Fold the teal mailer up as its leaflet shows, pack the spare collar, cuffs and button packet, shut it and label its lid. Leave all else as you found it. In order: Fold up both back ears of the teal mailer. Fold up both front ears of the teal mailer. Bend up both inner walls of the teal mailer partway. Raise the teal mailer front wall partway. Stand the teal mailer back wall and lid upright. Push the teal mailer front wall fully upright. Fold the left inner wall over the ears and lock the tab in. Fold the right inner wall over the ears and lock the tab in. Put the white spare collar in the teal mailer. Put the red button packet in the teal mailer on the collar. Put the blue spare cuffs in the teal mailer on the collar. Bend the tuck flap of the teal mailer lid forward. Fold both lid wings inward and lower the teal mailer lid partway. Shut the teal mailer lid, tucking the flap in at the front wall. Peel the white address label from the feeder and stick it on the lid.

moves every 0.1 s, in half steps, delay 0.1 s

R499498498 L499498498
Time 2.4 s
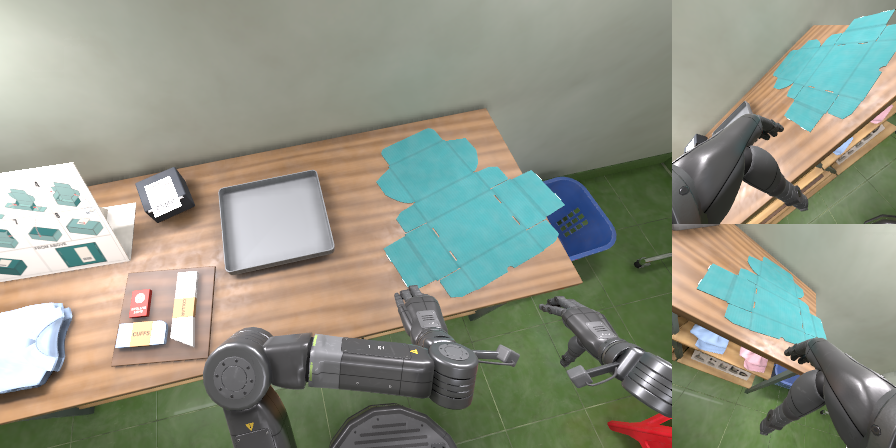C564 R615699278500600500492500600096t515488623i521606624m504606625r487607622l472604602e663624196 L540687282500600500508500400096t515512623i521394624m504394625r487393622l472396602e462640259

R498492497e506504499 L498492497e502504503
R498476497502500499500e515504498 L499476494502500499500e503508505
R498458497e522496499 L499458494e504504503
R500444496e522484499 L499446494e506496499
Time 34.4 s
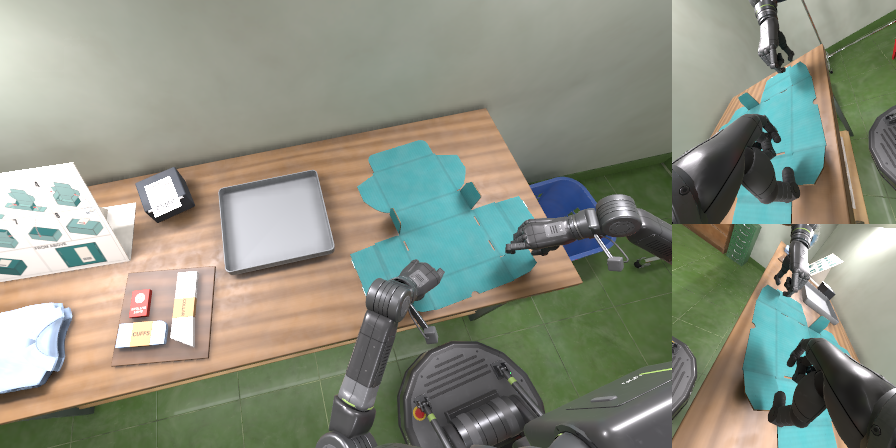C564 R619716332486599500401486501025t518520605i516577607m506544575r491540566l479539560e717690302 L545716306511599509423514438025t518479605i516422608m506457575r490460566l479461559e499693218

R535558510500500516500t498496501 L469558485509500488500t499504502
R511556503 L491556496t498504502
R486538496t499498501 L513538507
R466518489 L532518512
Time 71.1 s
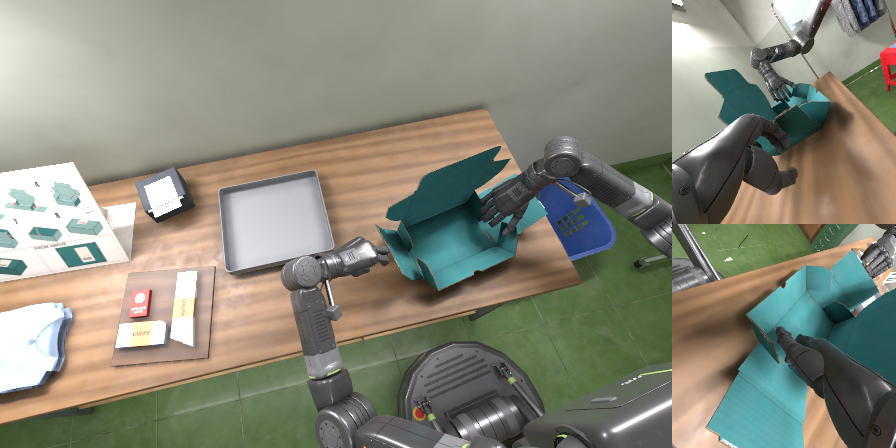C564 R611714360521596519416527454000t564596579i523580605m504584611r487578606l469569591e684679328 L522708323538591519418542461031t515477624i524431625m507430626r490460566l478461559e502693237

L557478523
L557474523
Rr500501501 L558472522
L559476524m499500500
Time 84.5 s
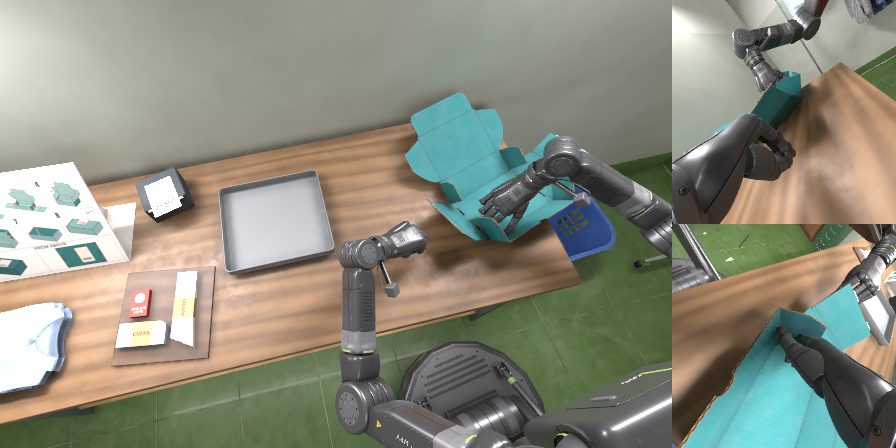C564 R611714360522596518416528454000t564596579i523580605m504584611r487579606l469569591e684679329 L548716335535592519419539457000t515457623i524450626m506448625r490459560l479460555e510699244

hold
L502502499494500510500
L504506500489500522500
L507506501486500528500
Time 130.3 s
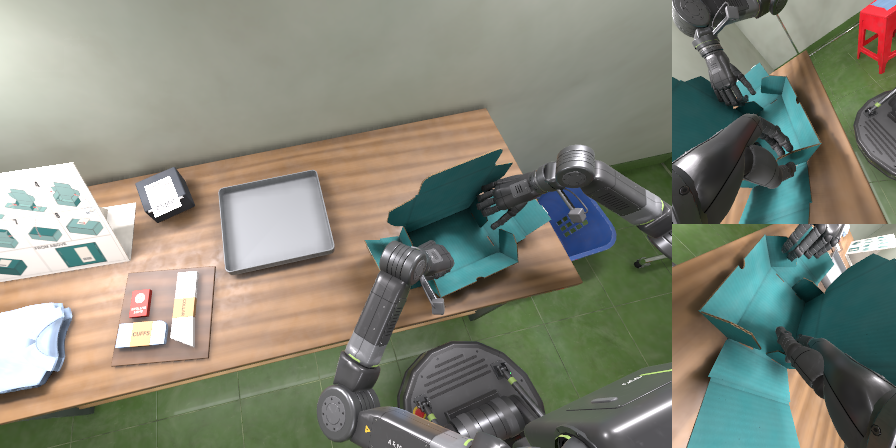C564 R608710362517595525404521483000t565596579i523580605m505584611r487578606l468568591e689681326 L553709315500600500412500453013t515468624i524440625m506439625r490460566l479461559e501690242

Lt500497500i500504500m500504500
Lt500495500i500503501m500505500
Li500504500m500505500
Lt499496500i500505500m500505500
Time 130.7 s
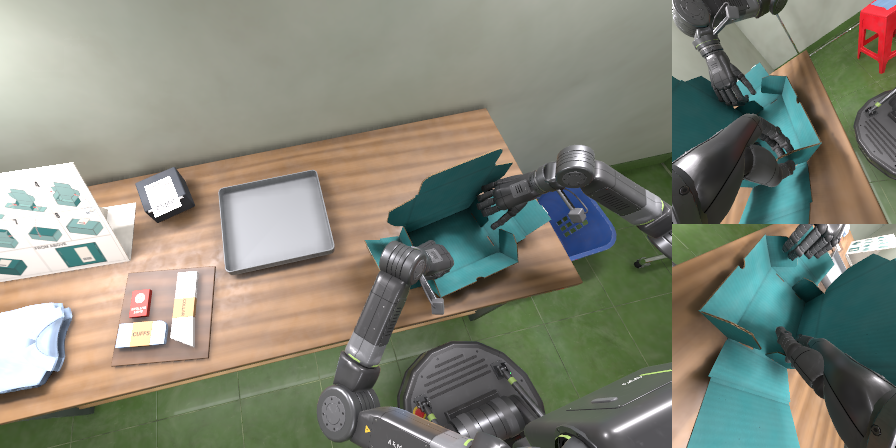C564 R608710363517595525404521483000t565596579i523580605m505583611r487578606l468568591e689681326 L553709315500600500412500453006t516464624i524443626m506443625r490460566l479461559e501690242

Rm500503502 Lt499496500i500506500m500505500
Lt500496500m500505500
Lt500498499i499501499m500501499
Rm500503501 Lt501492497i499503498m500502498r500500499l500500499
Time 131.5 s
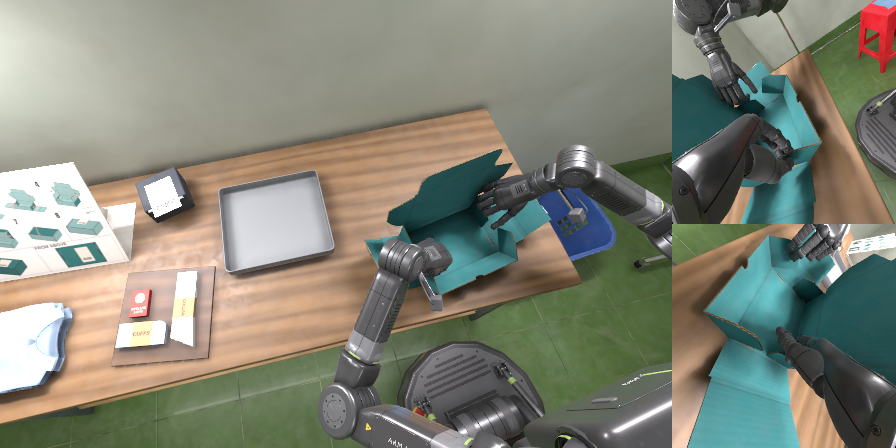C564 R608710362517595525404521483000t565596579i523580605m504584611r487578606l468569591e689681326 L552710319500600499412500453000t515460624i524447625m507446625r490460563l479461557e503690245

L485526543m499507497l501500498
Rl500500499 L483534539r500500497l500500498
L485534531m499507496r500500497l500500498
hold
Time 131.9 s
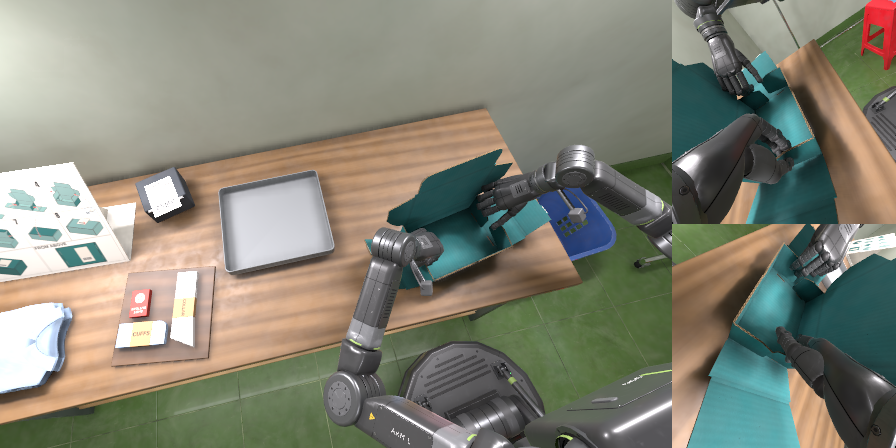C564 R608710363517595525404521483000t565596579i523580605m505584611r487578606l468568590e689681326 L549715326500600499412500453000t515460624i524448625m506446626r490460560l479461554e505690249

L498508505r500499497l500499498
hold
Rl500500501
Lt501488496r499499499l500499499
R504510500493492492500
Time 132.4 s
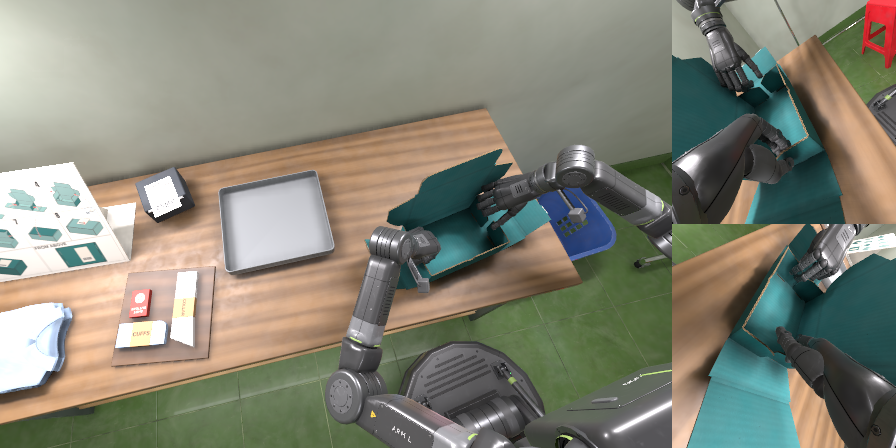C564 R608710363517595525404521483000t565596579i523580605m505584611r487578606l468569591e689681326 L549716327500600499412500453000t516460624i524448625m506446625r491459557l479460552e505691249

R507508496488482486500
R507510492484474484500 Lr500498499l500499499
R506512490482472485500
R508514489482470485500m502503503
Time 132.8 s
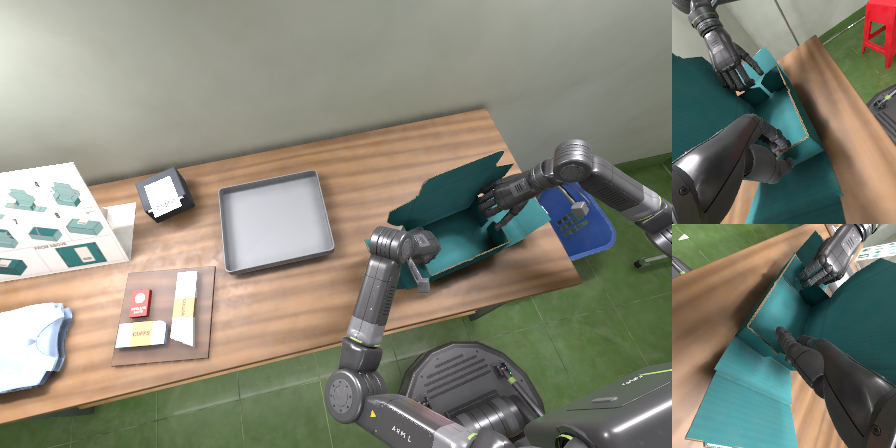C564 R609710362519596522407524473000t565596579i523580605m504584611r487578606l468569591e686680327 L549716327500600499412500453000t516460624i524448625m506446625r490458556l478459551e505691249

R508516489485470486500
R508516489492474491500
R507518487500480496500
R508518489503486496500m500502500
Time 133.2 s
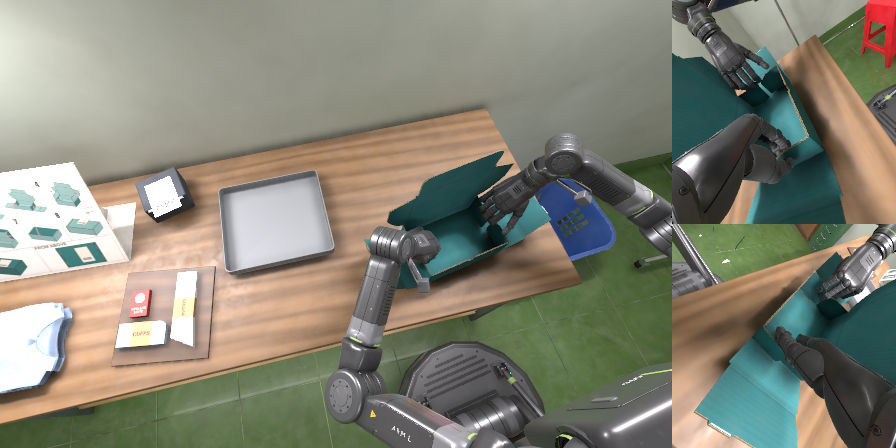C564 R610712359521596518416527452000t565596579i523580605m506585613r487577605l468569591e683679329 L549716327500600499412500453000t516460624i524448625m506446625r490457556l478458551e505691249

Rm499501499r500502501 L500502500
R505512497500498496500m499500499
Rm499499499
Ri502502502m500498499
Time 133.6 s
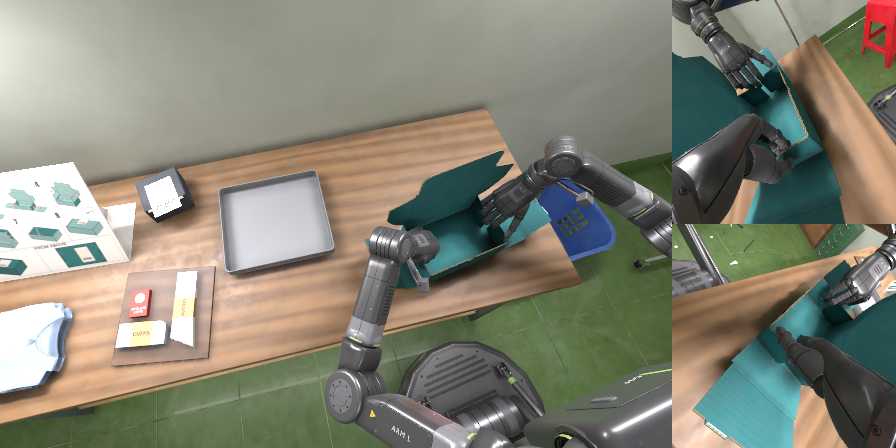C564 R611713359519596519418527450000t565596579i522579603m505586612r487578605l468569591e684679329 L549716327500600499412500453000t516460624i524448625m506446625r490457556l478458551e505691249

Rm500498499 L502498499
Ri502503503r499502501
hold
Ri503503503
Rr500501502
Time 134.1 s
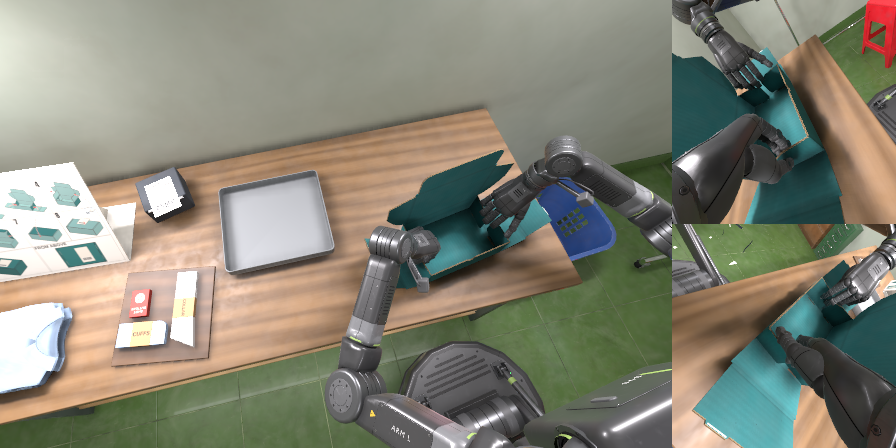C564 R611712359519596519418526450000t565596579i522579604m505584611r486579605l468569591e684679329 L549716327500600499412500453000t515461624i524448625m506446625r490457556l478458551e505691249

Ri503503502
Ri503504502
hold
Lt500490496i499504498m500506497
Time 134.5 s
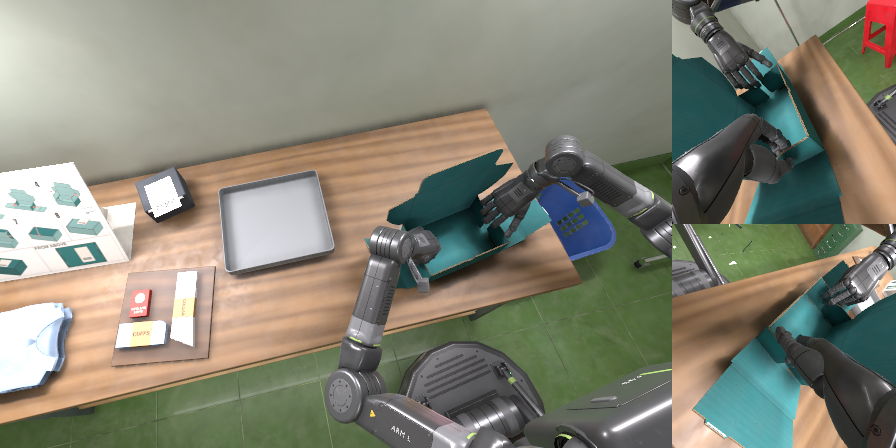C564 R611712359519596519417526450000t565596579i523579605m505584611r487579606l468569591e684679329 L549716327500600499412500453000t515461624i524448625m507446625r490457556l478458551e505691249

Ri502505502 Lt500496499i500502499m500502499
Lt500501500i500499500m500499500
Rr499500500 Lt500501500i500499500
Ri502505502 Lt500502500i500498500m500498500
Lt500502500i500497500m500498500
Ri502506502 Lt500505500i500494500m500494500r500501501l500500501
Rr500500501 Lt500508500i500490500m500491500r500502504l500502504
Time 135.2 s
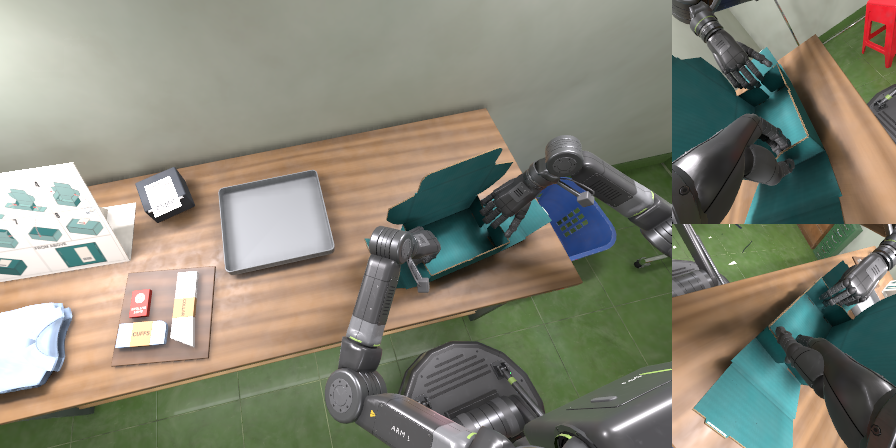C564 R611712359519596519417526450000t565596579i523580605m505584611r486578606l468569591e684679329 L549716327500600499412500453004t515464624i524445625m506444625r490457556l478458551e505691249

Ll500501503
Lr500501507l500501504
Lr500501505
Rr500501500 Lr500500504l501502504
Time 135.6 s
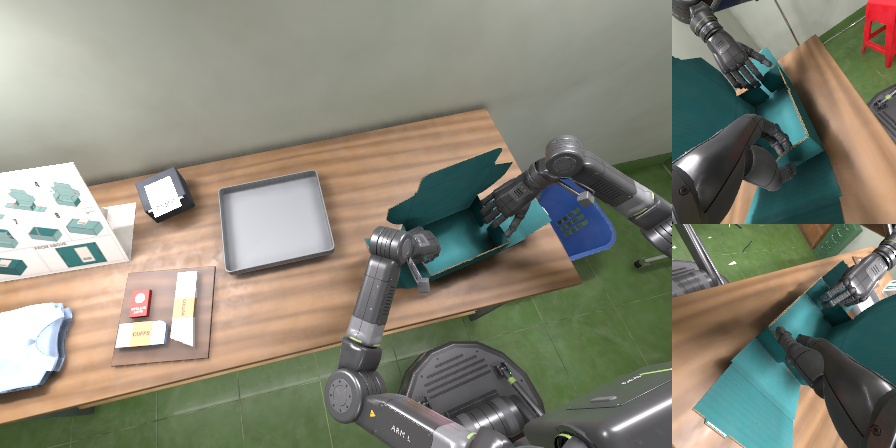C564 R611712359519596519417526450000t565596579i523581605m505584611r487577606l468569591e684679329 L549716327500600499412500453020t515471624i524436625m507435625r490459562l478459555e505691249

L502494499t500502500i499498500m500498500r500500502l501502503
Ri502504502r500502500 L500466500t500505500i499495500m500495500r500500502l501501503
L499432498
L491408496501500497500
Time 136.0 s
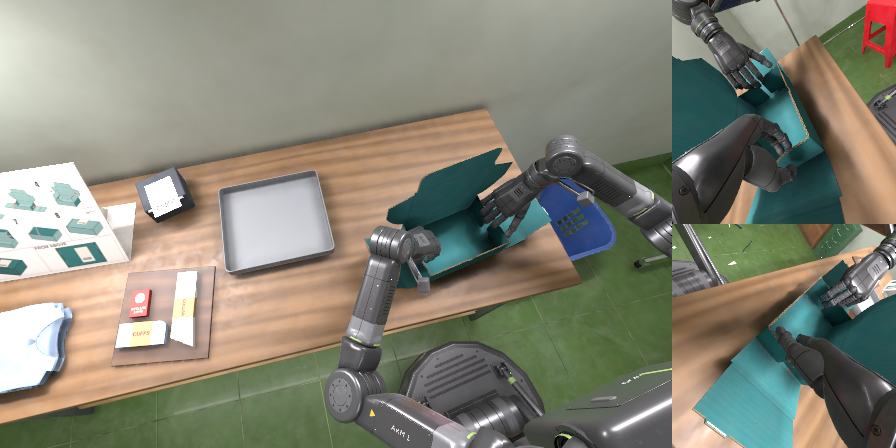C564 R611712359519596519417526450000t565596579i523581605m505584611r487578605l468569591e684679329 L549713327500600500412500453026t515474624i523433625m507432625r490459565l479461559e504689250

L479406491503500494500l500500501
Rr501501501 L446424482507502484500
L414452473512504477500
Ri502503502r500500501 L392472467514504472500
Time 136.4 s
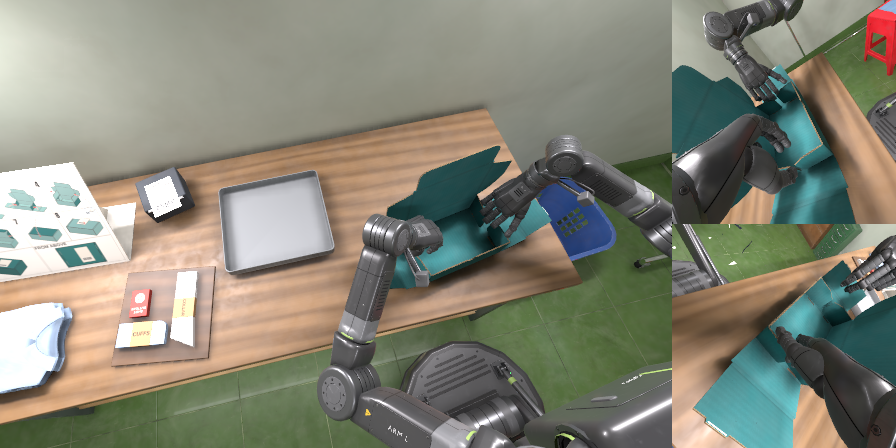C564 R611712359519596519417526450000t565596579i523581605m505584611r487579606l468569591e684679329 L542696325507600503411507454030t515476624i523431625m507430625r490460566l479461560e499684247

L385480464515506469500
L387482463515506469500
L391486465515506469500
Rr499500501 L408512471511504475500
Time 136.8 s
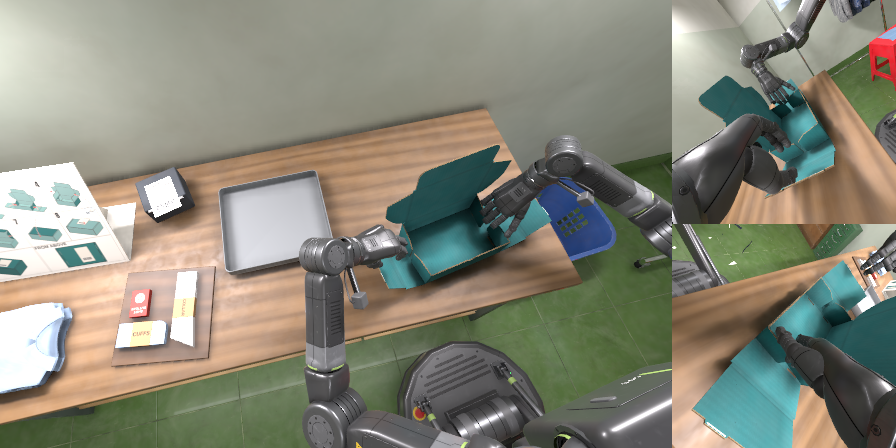C564 R610712359519596519417526450000t565596579i523580605m505584611r487579606l468569591e684679329 L523693319525596512413528459030t515476624i523431625m507430625r490460566l478461560e495683237

Rr499499501 L434544480506502483500
L468568488502502492500
L490572494
L507562501
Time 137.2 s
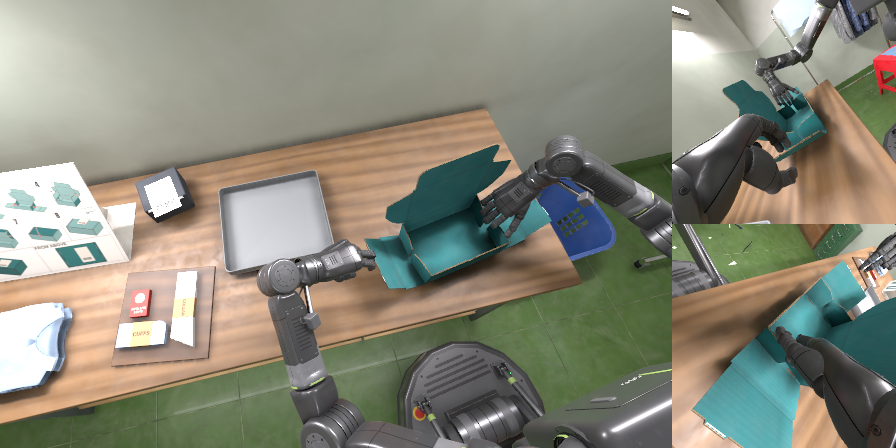C564 R610712359519596519418526450000t565596579i523580605m505584611r487578606l468569591e684679329 L509699315539591517418542462030t515476624i523431625m507430625r490460566l478461560e495685232

L517548506
Rr499500500 L529530511
L535516513
L526502510
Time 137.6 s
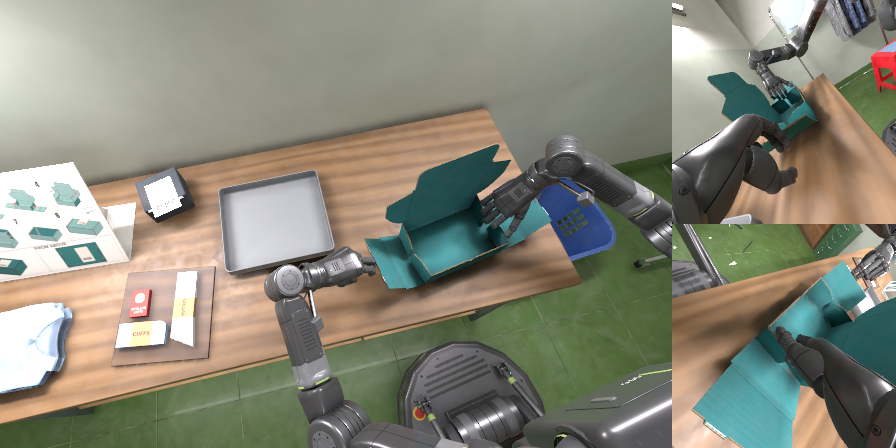C564 R610712359519596519418526450000t565596579i523580605m505584611r487578606l468569591e684679329 L512710316539591517417542463030t515476624i523431625m507430625r490460566l478461560e498690232

hold
hold
R505516497r500501500
hold
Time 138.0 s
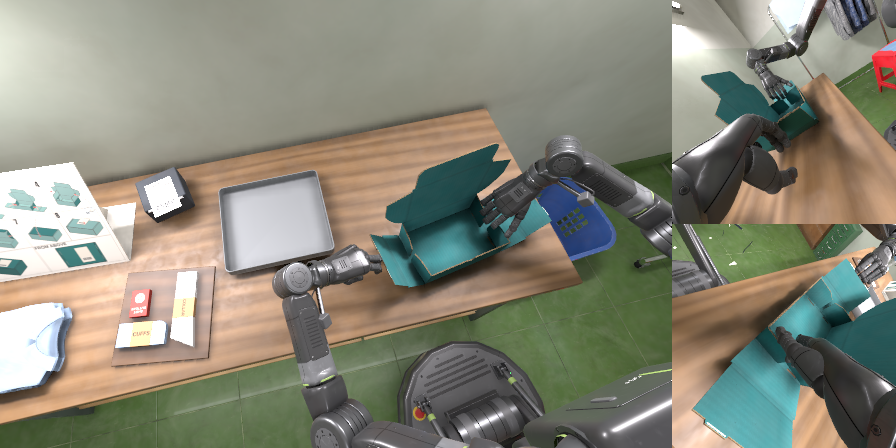C564 R610712359519596519418526450000t565596579i523580605m505584611r486578606l468569591e684679329 L515710317539591517417542463030t515476624i523431625m507430625r490460566l478461560e499690232

hold
L503498498
L504498500
Rr500499501
Ri502504503
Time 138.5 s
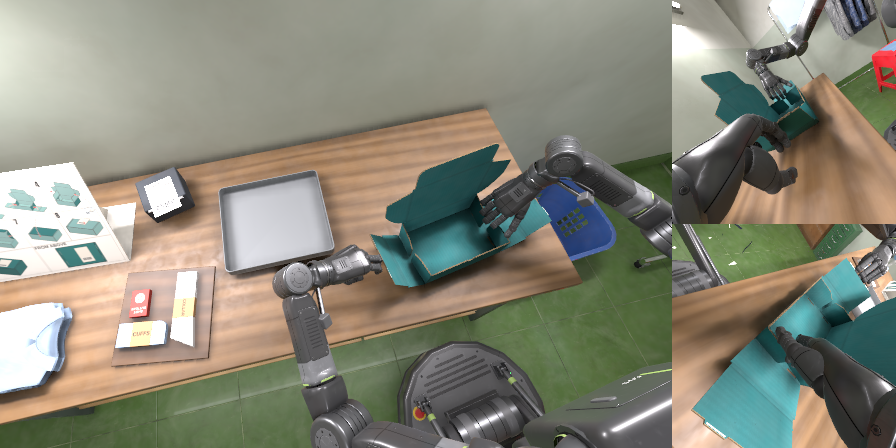C564 R610712359519596519417526450000t565596579i523580605m505584611r487579605l468569591e684679329 L515710317539591517417542463030t515476624i523431625m507430625r490460566l478461560e499690232

hold
hold
L526492510
Ri502505502 L548488519
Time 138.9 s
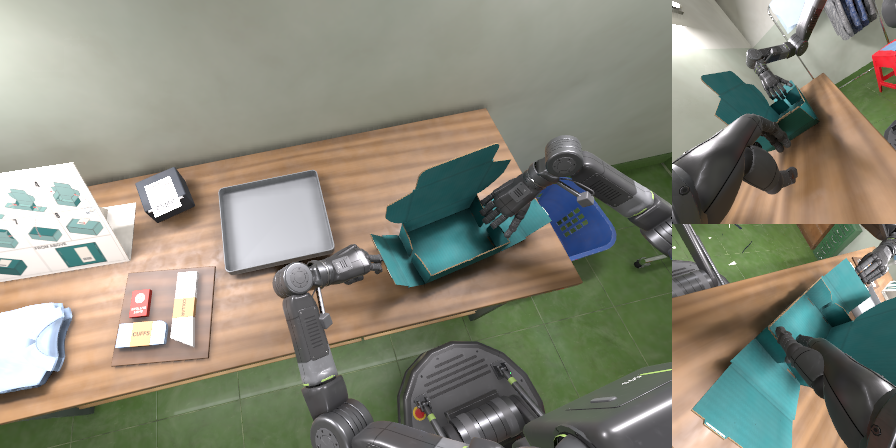C564 R610712359519596519417526450000t565596579i523580606m505584611r487578606l468569591e684679329 L515710317539591517417542463030t515476624i523431625m507430625r490460566l478461560e499691233

L560480526
Ri502505501r500501500 L558476525
L557472523
L557472520
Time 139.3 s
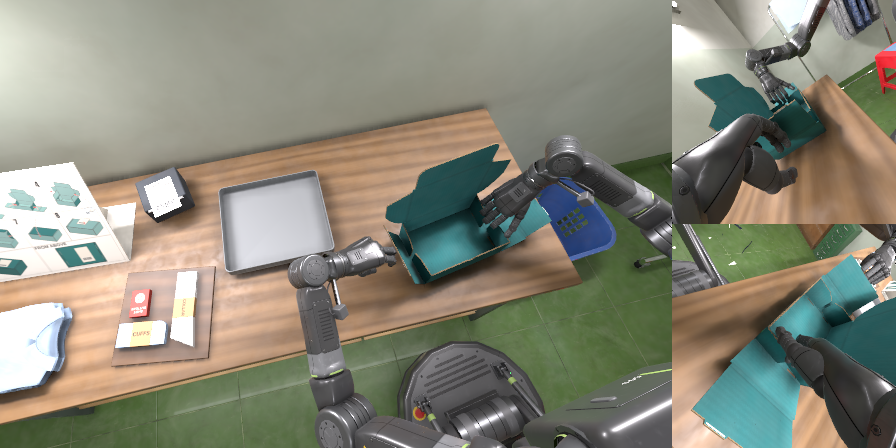C564 R610712359519596519417526450000t565596579i523581605m505584611r487578606l468569591e684679329 L526707322538591517417542463030t515476624i523431625m507430625r490460566l478461560e501692237

L557474520
L558478522
L561484523m499499500
Ri502503501 L561490523
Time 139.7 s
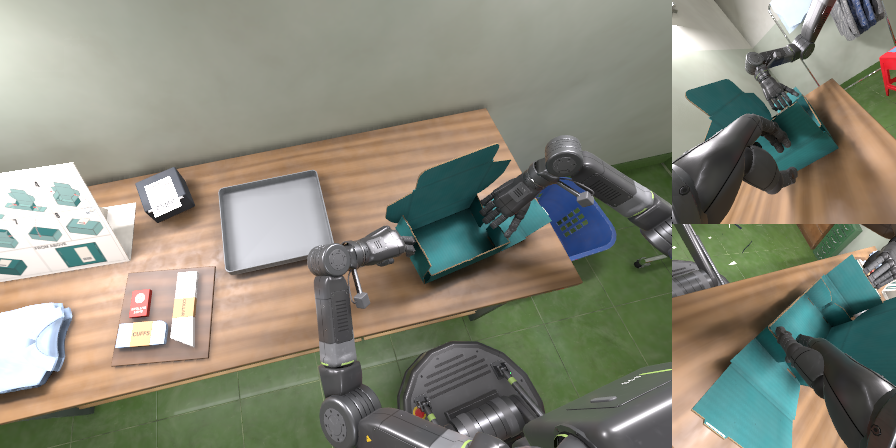C564 R610712359519596519417526450000t565596579i523581605m505584611r487578605l468569591e684679329 L537702327538591517417542463030t515476624i523431625m506431625r490460566l478461560e504693241

L563500522498500505500
L557510520495500512500m500498500
Ri502503502r499500501 L547518515490502524500
L534524511487500530500i501496502m501497501
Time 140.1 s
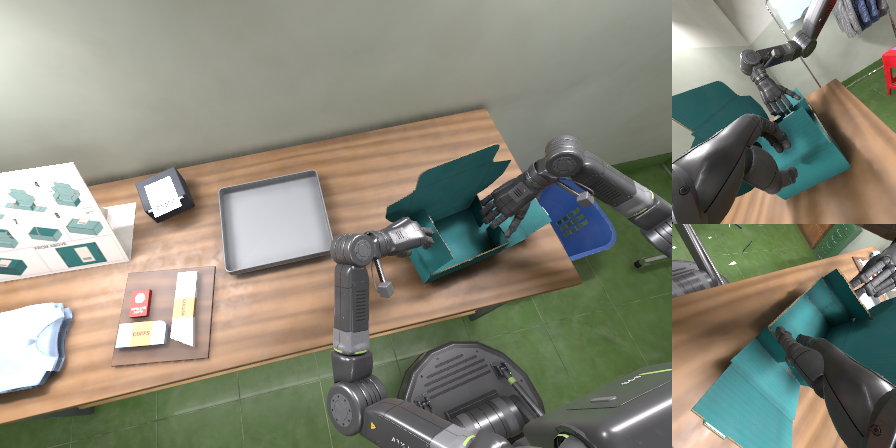C564 R610712359519596519417526450000t565596579i523581605m505584611r487578605l468569591e684679329 L548703331534593515415537462028t515476624i523434624m506431624r490460566l478461560e507693247

R505510497 L520532507486500533500i501495501
R505506497 L511540503488500527500i501494501
R505502497 L502544499i501495501
R503500498 L495544496499500503500t500500501i500502500m500501500
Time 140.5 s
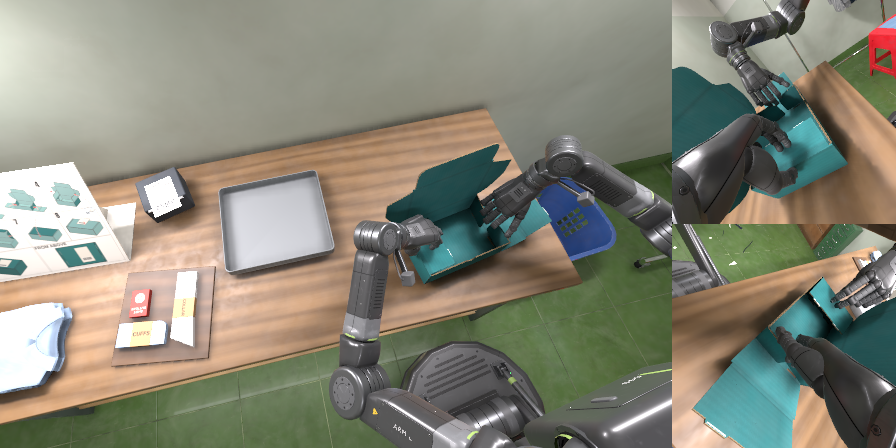C564 R611712359519596519418526450000t565596579i523581605m505584611r486578606l468569591e684678329 L551710332515599506410516460033t515477624i524429625m506429625r490460566l478461560e508692252

R503500496 L489534492499496503500i500505500m500499500
L484518493497492506500i500507500
Ri501502501 Lt501491498i499504499m500504499e490492494
Rr501500499 L493504495i499503499r500500499l500500499
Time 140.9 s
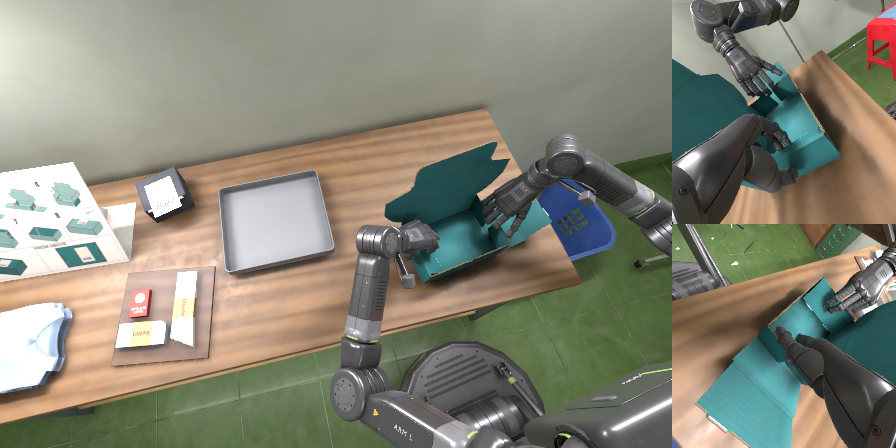C564 R611711358520596519418527449000t565596579i524582606m505584611r486578606l468569591e684678329 L549715332512599506411514457032t515477625i524431626m507428625r490460566l478461560e507692249

Ri500501500 Lr500500498l500500498
Ri499500500 Lt500495499i499505499m500504499
hold
Lt500495499i499506499m499505499r500500499l501499499
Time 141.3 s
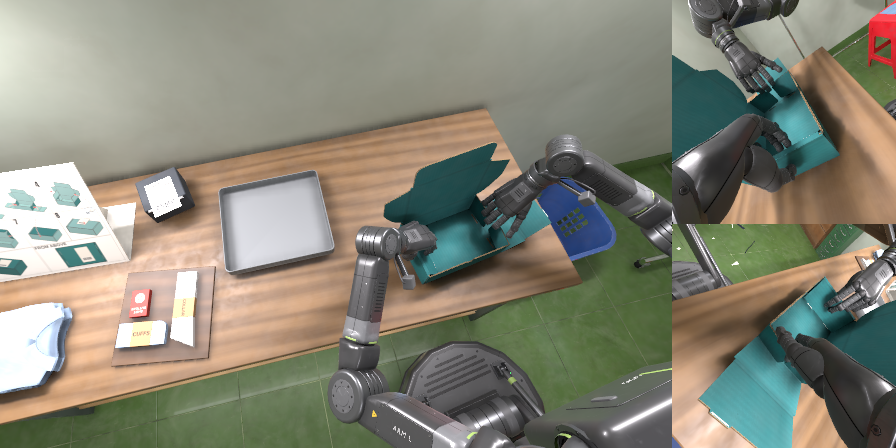C564 R611712358521596519418528449000t565596579i524582605m505584611r487578605l468569591e684678329 L548715331512599505411513457026t515471624i524432625m507430625r490460564l478461558e506692249

Ri500499500 L497500499502500499500t501494499r500500499
Lt501493499i500506499m500505499r500500498l501499499
Lt501491498i500507498m500506498l500500499
L499498498501500497500t501490497i499508498m500507498l500500499
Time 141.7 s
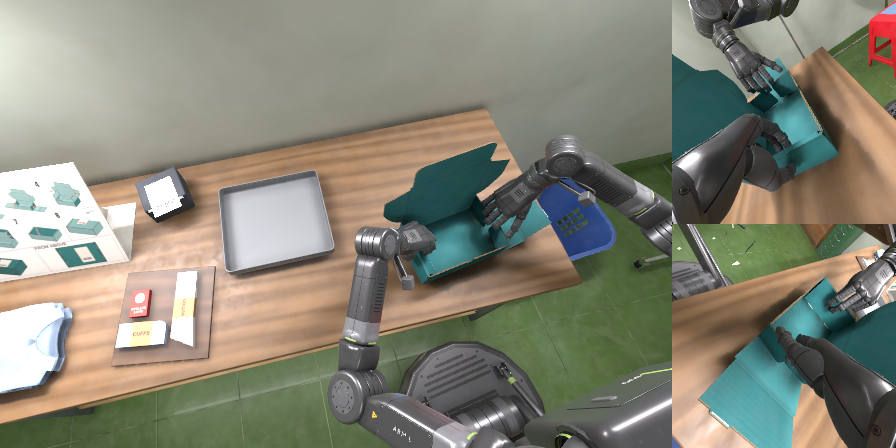C564 R611712358521596519418528449000t565596579i523581605m505584611r487578605l468569591e684678329 L548715331512599506411514457022t515470624i524433625m506432625r490460563l479460557e506692249

Rr499500501 Lt501489497i499508498r500499499
L501498497t501489497m500506498l500500499
R501502502 L501498497t501488496i499507498m500506498
Ri499500500 L501498497501500497500t501487496m500506498
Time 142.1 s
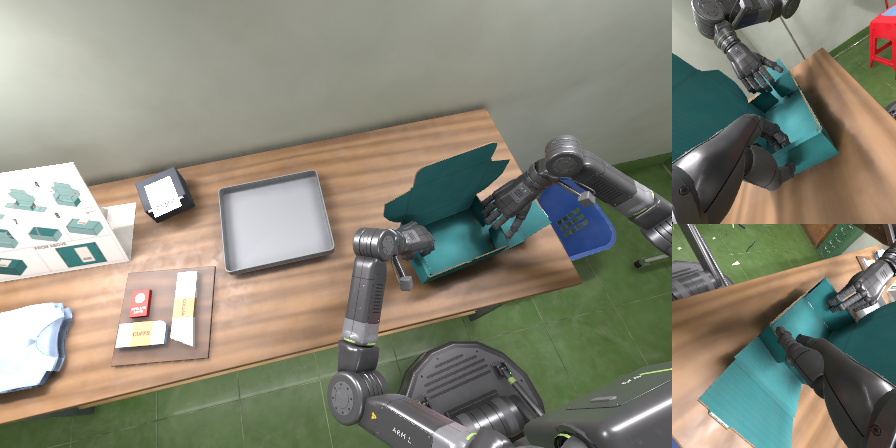C564 R611712358521596519419528449000t565596579i523580605m505584611r487578606l468569591e684678329 L548715331514599506411515457016t515468623i523437625m506436624r490459561l479460556e506692248

Rr500501500 L499498498503500496500t501486496i499507498m499506498r500500499
L499500498503500494500t501486496i499508498m499507498l500500499
Ri500501501 L499500498504500491500t501485495m499508497
L499500498506500490500t501484495i499510497m500509497
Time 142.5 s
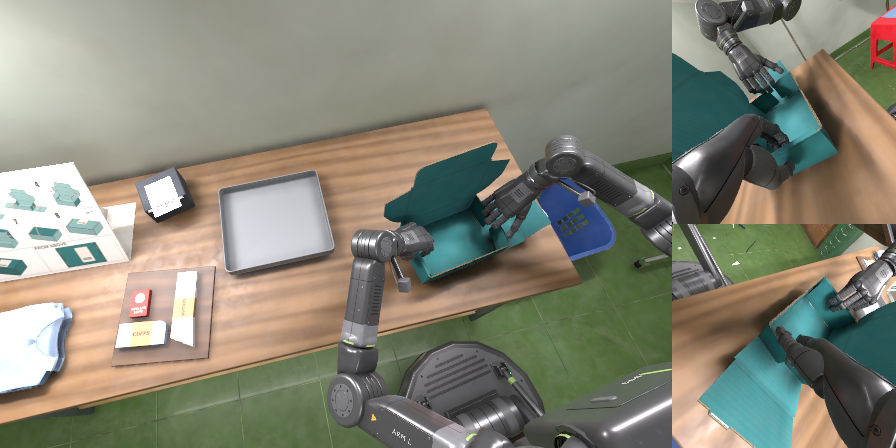C564 R611712358521596519419528449000t565596579i523580605m505584611r487578605l468569591e684678329 L547715331516598507411517457014t515466623i523437625m506436624r490459561l479460555e506693247

L499498498506498490500t501482494i499510497
L499498498504500491500t502481493i499511496m500510496r500499499
L499500498504500491500t502480493m500511496
Ri501502500r499501501 L499500498504500491500t502479492i498512496m499512495l500499499
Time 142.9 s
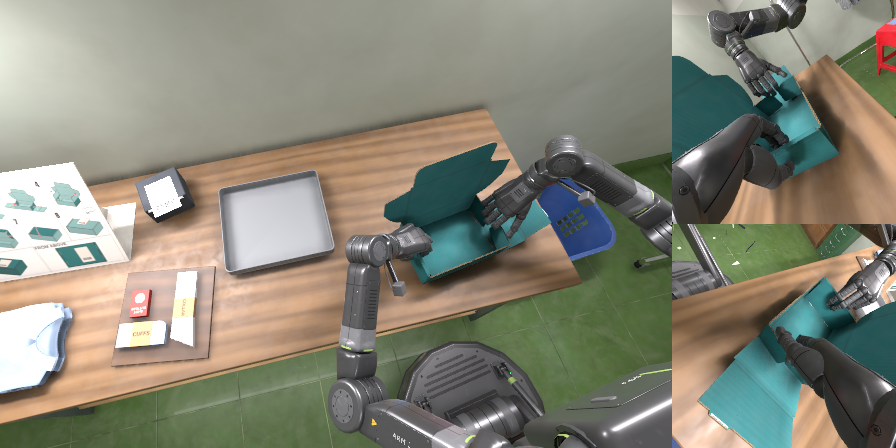C564 R611712358521596519419528449000t565596579i523580605m505584611r487578605l468569591e684678329 L547716331523597511413525458013t515465623i524438625m506437624r490458560l478460555e507695245

L499500498504500491500
L499500498504500491500t502477491i498513496m499513494r499500499
L499500498506500490500
Ri501501501r500501501 L499502498506500490500t503476490i498515494m500514493l501500499
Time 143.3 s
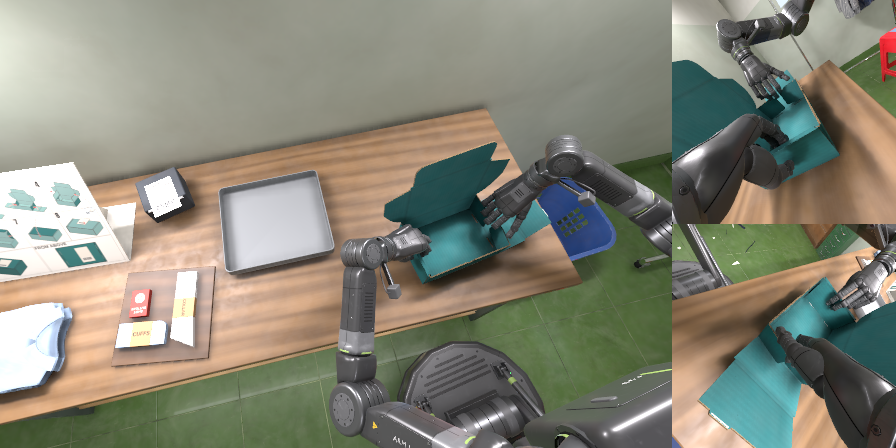C564 R611712358521596519419528449000t565596579i523580605m505584611r487578606l468569591e684678329 L547716331529595514415532458012t515465623i524438625m506437625r490458559l478459554e507696243

L501502497504500491500
L501502497504500491500t503475489i497516493m499516492r500500499
hold
L502500499t503474488i496517493m498517491
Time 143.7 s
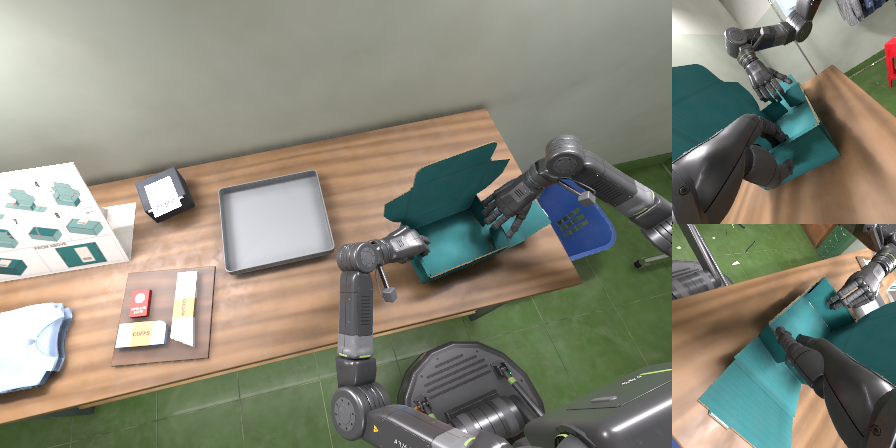C564 R611711358520596519418528449000t565596579i523580605m505584611r487579606l468569591e684678329 L547716331534592517417538459012t515464622i524438625m507436625r490458558l479459553e508698242

hold
Lt503472487i497519492m499519490r500499499l500499499
hold
Ri500502501r499500500 L502500499503500496500t504471487i498520492
L501502497503500494500t504470485m497520489r500500499
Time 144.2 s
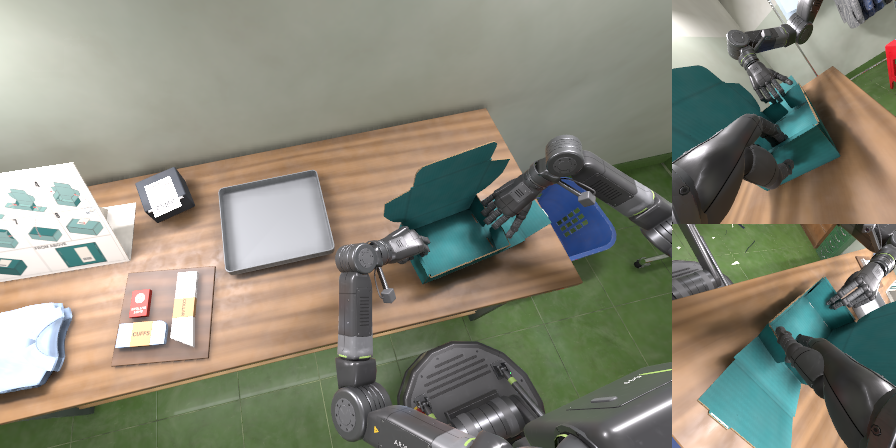C564 R611711358520596519418528449000t565596579i523580605m505584611r487579606l468569591e684678329 L547716331535592517417538460012t515464622i524438625m508436625r490457558l478458552e508697242

L498502497504500491500
L498502497505500488500t504468484i495521491m498521488l500500499
L499502498507500487500
L498502501507500487500
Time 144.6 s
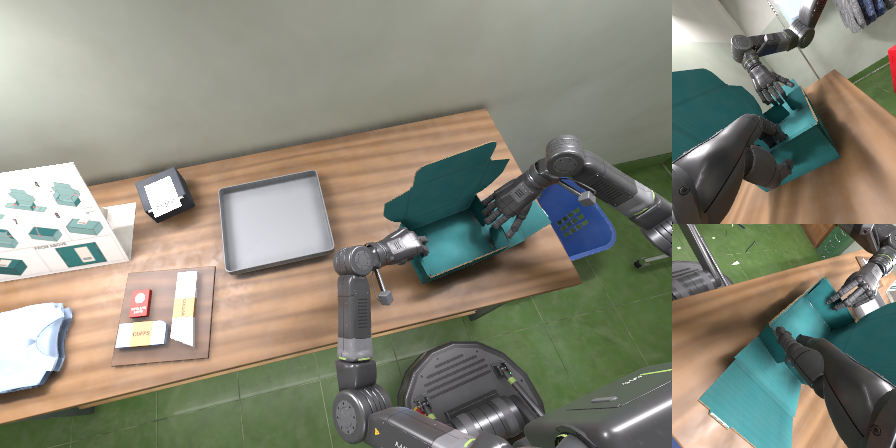C564 R611711358520596519418528449000t565596579i523580605m505584611r486578606l468569591e684678329 L547716330540590519419544461011t513463622i523438625m502436625r490458557l478458551e509699240

Ri500502500 L498502501507498487500i498522490m503522487r500499499
Rr501500500 L500502500507498487500
L500502500507498487500
L498500501505500488500
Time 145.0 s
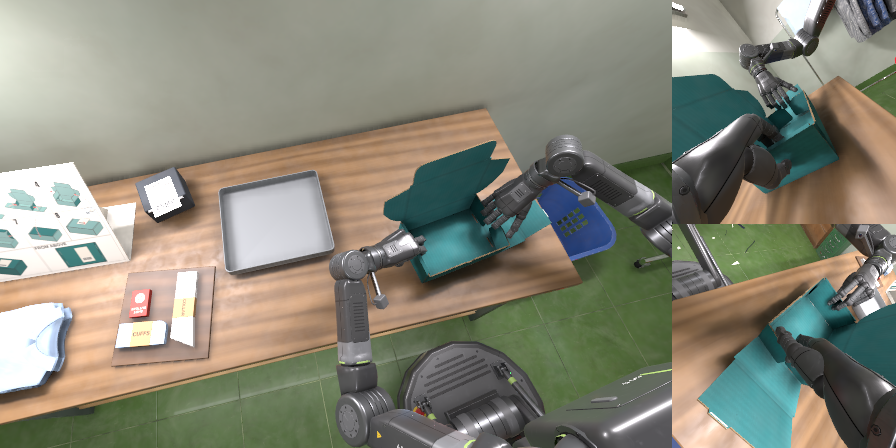C564 R611711358521596519418528449000t565596579i523581605m505584611r486578606l468569591e684678329 L547716330547586522423552463006t511461621i518441624m499439623r490457556l478458551e511701239

L498500501505500488500i502517493m506518490
Ri501501501 L500500500507498487500
Ri501500501r500501501 L500500500508498489500
L503500496
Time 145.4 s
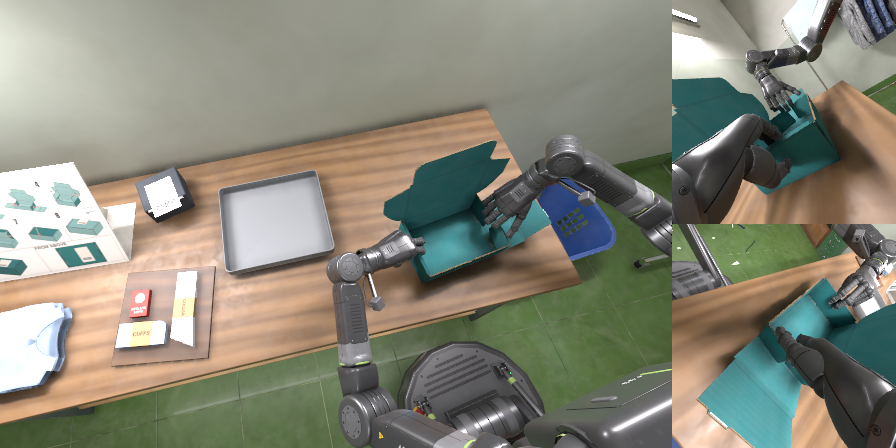C564 R611712358521596519418528449000t565596579i523581605m505584611r487578605l468569591e684678329 L546716331552582525427558464006t514461621i522441624m506440624r490457556l478458551e512702238

Lt504471486
Ri500501501
hold
L504500495502502495500
Rr499501501
L504500495501502497500t504474488i498516494m498517490
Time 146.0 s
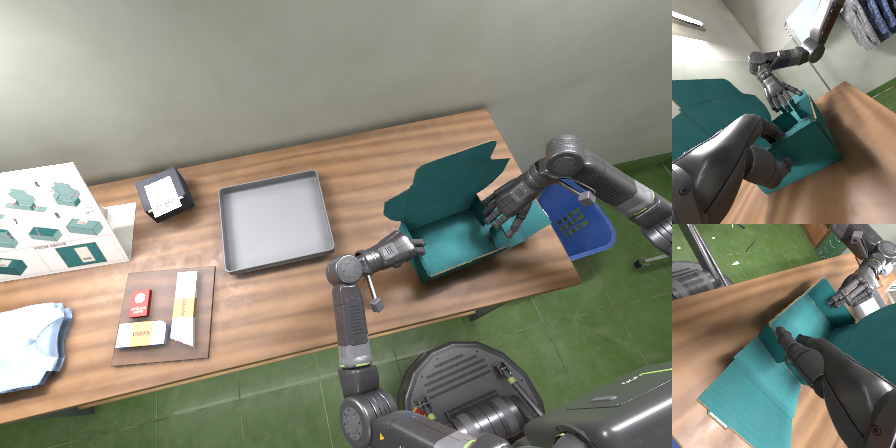C564 R611711358520596519418528449000t565596579i523580605m505584611r487578606l468569591e684678329 L546716331552581526427558464006t514461621i523440624m507440624r490457556l478458551e512702238

L505500497496502509500t502482493i499512496m498513492
Rr499501500 L509502500488502523500t502487496i499509497m498511494
L509504500484502532500t501490498i499507498m498510495
L510506501484502537500t501493498m499509495
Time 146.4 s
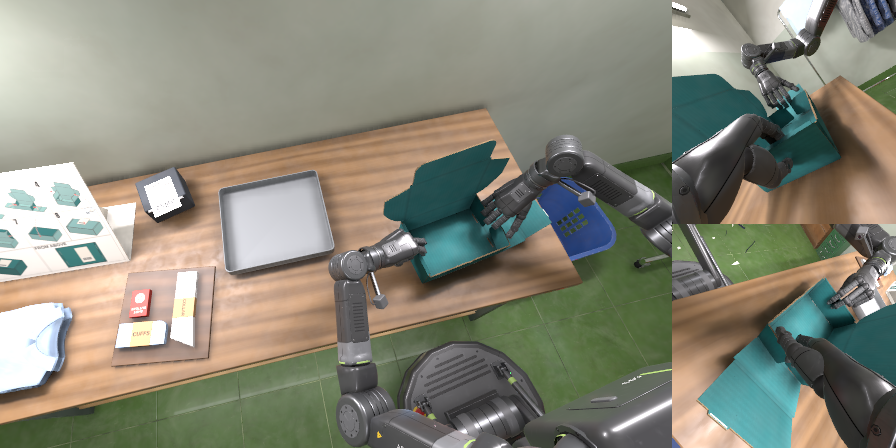C564 R611711358520596519418528449000t565596579i523580605m505584611r486579606l468569591e684678329 L546716331541589519420545460006t514461622i524441624m506440623r490457556l478458551e509699240

L510508501484502537500t501494498i499505498m499508495
L510512501482500538500t501495499i499504499m500507496
L510516501480500539500t501495499i499503499m500506497
L510520501481500536500i500502500m500504499
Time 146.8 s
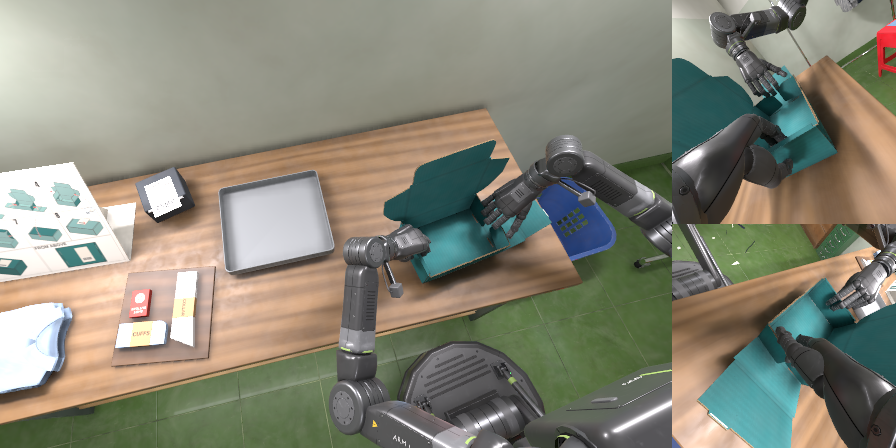C564 R611711358520596519418528449000t565596579i523580605m505584611r486579606l468569591e684678329 L547717331517598509412519457006t514463623i523443624m506441621r490457556l478458551e507694246

Rr501500500 L506526499486500524500t501493498i500503500m500505499
Ri500502500 L503530496t501492498i500502500
Lt502489496m500501501
Rr500499500 L500528496t502489497
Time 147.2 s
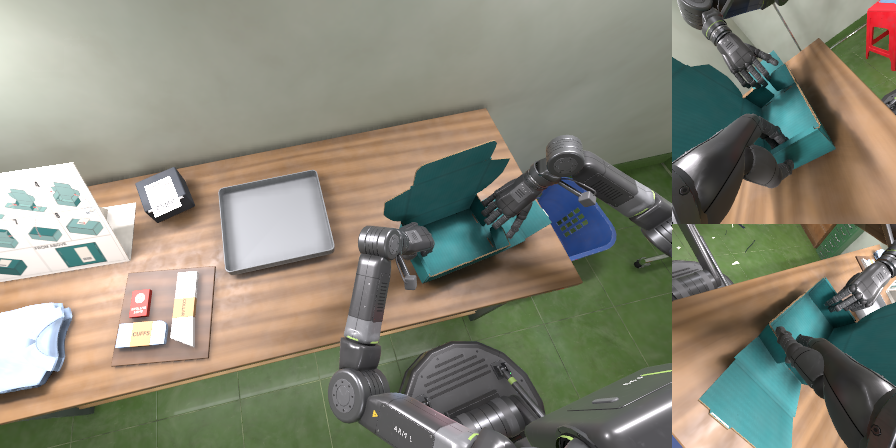C564 R611712358521596519418528449000t565596579i523580605m505584611r487579606l468569591e684678329 L547717331507600505410508456006t514464623i523444624m506443622r490456554l478458551e506692249

R498502501
Ri501502501 Lt502490497
hold
hold
R499472498500502500500 L501524497494500501500t501495499i500501500m500501500
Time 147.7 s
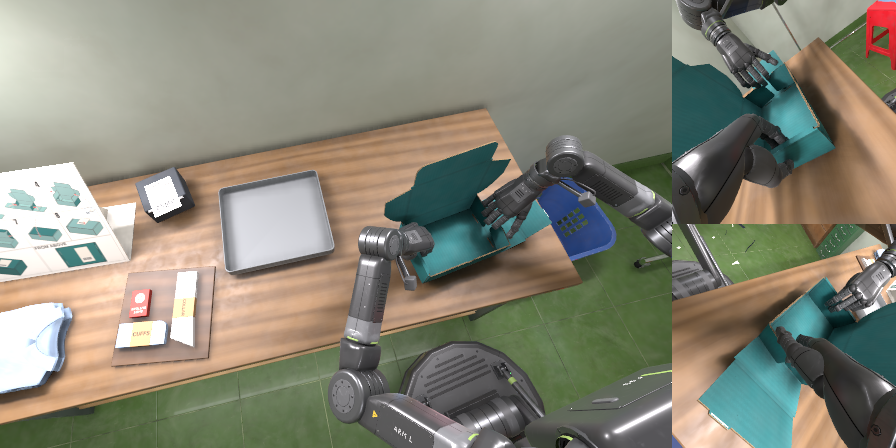C564 R611712358521596519418528449000t565596579i523580605m505584611r487578606l468569591e684678329 L547717331506600505410508457006t514463623i523444624m506442623r490456555l478458551e506692249

R501444497498506501500 L501524497492500502500t499500500i500501500m500501500r500500501
R513424502496512509500 L501522497492500502500t500501500i500499500m500499500r500500501
R526430506489518518500i500499500 L501520497492500502500t500501500i500498500m500498500r500500501
R538442511484522525500 L501518497492500502500t500501500i500497500m500497500
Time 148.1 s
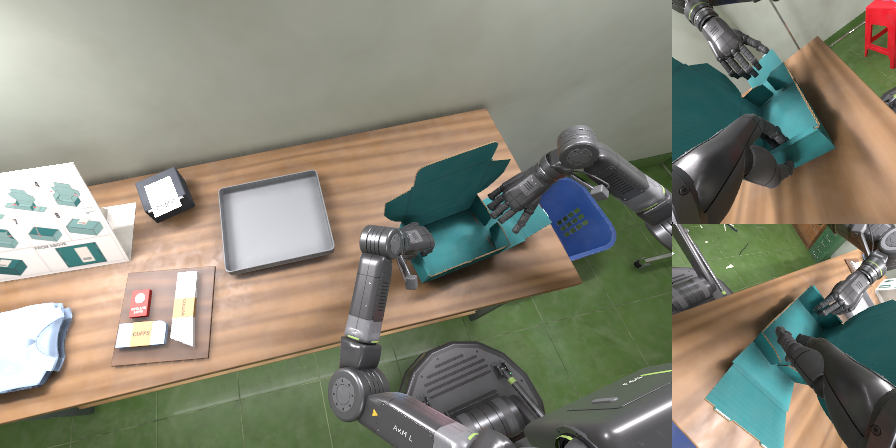C564 R614699358516598515413521455000t565596579i523582605m505584611r487578606l468569591e687675330 L547718332505600505410506457009t514466624i523443624m506441623r490457554l478458551e507691250

R540458514482522529500 L499516498492502502500t500501500i500497500r500500501
R546466516481520531500i500499499 L498514497492502502500t500501499m500499500
R548472516482518533500 L498514497493500504500
R555480520483514535500 L498512497493500504500
